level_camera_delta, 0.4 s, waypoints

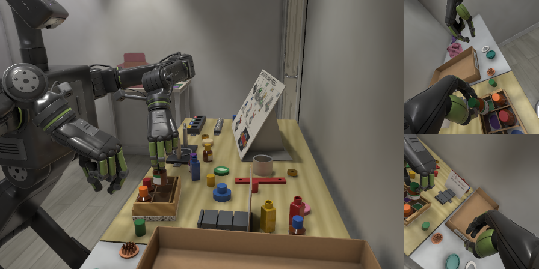R -195 283 533, 0 100 0, 100 0 -2, 12, tips 15 33 125, 23 60 125, 6 60 126, -10 40 66, -21 39 60. L -125 337 749, 1 100 1, -16 0 99, 16, tips 15 -31 124, 24 -62 126, 6 -62 125, -10 -43 56, -22 -42 51. Base. Camera 1306, -1 33 94, 100 3 0

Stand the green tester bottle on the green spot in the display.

R500500501t500499500i500501500m500500500r500500499l500500499 L502523484499498499485t501491497i499507498m500503499r500500500l501500500 B500500500
